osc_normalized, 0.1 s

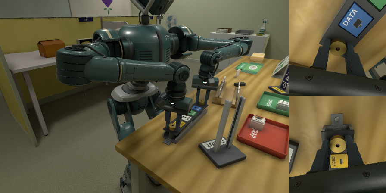R 377 -104 891, 0 0 -100, -90 -44 0, 28. L 305 145 891, -1 1 -100, -80 -61 0, 28. Base. Camera 740 -466 1266, -75 49 -45, 55 84 0

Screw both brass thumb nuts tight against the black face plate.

[0.000, 0.000, 0.000, 0.009, -0.008, 0.011, 0.24, 0.000, 0.000, 0.000, 0.011, -0.007, 0.007, 0.24, 0.000, 0.000, 0.000]
